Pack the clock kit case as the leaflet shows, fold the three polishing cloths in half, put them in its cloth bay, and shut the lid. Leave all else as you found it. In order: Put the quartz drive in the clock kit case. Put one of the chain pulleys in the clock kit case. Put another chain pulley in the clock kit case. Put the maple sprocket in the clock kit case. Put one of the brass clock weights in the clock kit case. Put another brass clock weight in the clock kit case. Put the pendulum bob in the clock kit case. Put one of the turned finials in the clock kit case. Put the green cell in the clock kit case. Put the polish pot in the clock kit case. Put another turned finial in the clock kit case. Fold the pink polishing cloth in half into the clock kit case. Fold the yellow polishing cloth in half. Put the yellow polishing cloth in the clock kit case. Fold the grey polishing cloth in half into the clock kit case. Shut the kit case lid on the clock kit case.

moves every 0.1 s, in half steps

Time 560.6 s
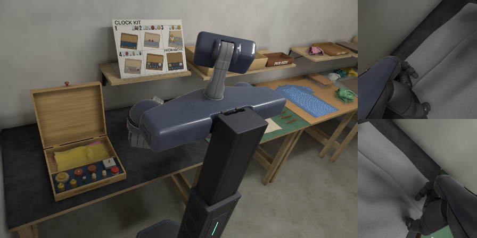C536 R536743599500600499440501580023t515519624i516570624m507544570r490540562l479540555e564695504 L490743574500600500535500406036t515488624i515418625m507456574r490460566l479461559e493676472

Rt500512498m500500497r500500497 Lt500495500i500506500m500500499r500500499l500499499
Rt500507499i500497500m500500497r500501497l500500498 Lt500490499i501510499m500500497r500500497l501500497
Rm500500497l500500498 Li501511499
Rt500502500i499501501l500501499 Lt501489499i501511499m500500497r500500497l501500497
Rt500501501i499502501m499500500r500501500 Lt501491499i501510499m500500497r500500497l501500497
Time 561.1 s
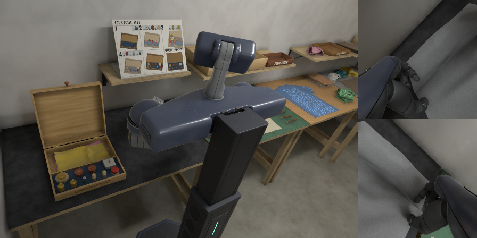C536 R536743600500600499440501580015t516525624i516566624m507544565r490541558l479541553e564695504 L489743574500600500535500406022t515478624i516427625m507456571r490460562l479461556e493676472

Rm500500502r500501502l500500502 Li500507499m500500497
Rm500500503r500500503 Lt500497500i500504500m500500497r500500497l500500498
Ri499500500m500500504l500499503 Lm500500497r500499498l500499499
Ri500499500r500499503 Lt499501501
Rt500503500i500498500m500500503l501499502 Lt499502501i499500501m500501500r499499501l500499501
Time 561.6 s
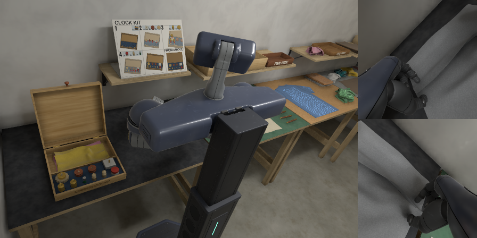C536 R536743600500600499440501580015t516525624i515567625m506544570r490541562l478540556e564695504 L490743574500600500535500406016t516474624i516431625m507456567r491459559l479460554e493676472

Rt500508499i501493499m500500501r500500501 Lm500500502r499499502l500500502
Rt500511498i501490498m500500497r500501498l500501498 Lt500501500m500500503r500500503
Rt500512497i501491498m500500497r500500497l500500498 Lt500499500i500501500m500500503l500501502
Rt501510497i501493498m500500497l500500498 Lm500500503r500500502l500500502
Rt500507498m500500497r499500497l500501498 Lr500500502l500500502
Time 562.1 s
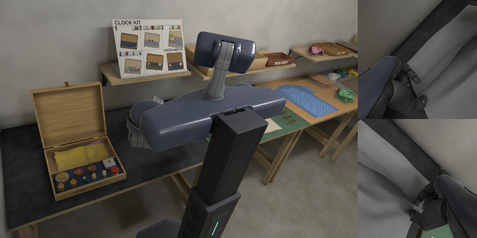C536 R536744600500600499440501580000t516536622i517557623m506544567r491541560l479540555e564695504 L490743574500600500535500406015t515474624i515432625m507457571r490459563l479460557e493676472

Rm500500497l501501498 Lm500500502
Ri500498500m500500497r500501497l501501498
Rt500502500m500501498r500501498l500501498 Lr500500501
Rt500503500i500497500 Lt499509500
Rm500501499r500501499 Lt499510501
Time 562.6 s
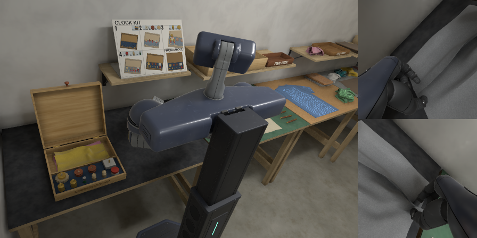C536 R536744600500600499440501580000t516538622i517556623m506544563r490542557l478542552e564695504 L490743574500600500535500406019t515478624i515432625m507457572r490459564l479460558e493676472

Rt500504499i500496499r500501499 Lt499510500
Rt500505499i500495499 Lt499510500
Ri501495499 Lt498510500
hold
Rt501506498i501494498 Lt499506500
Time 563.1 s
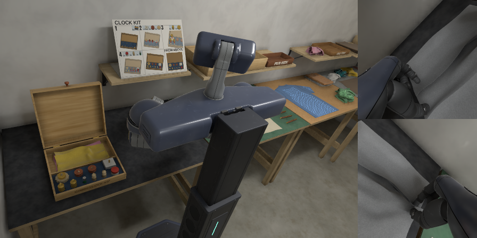C536 R536744600500600499440501580000t516538623i517555624m507545563r490543556l478542551e564695504 L490743574500600500535500406031t513491625i515432625m507457572r490459564l479460558e493676472

Lt499505500
Lt499505500
hold
hold
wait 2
L501496494498496500500
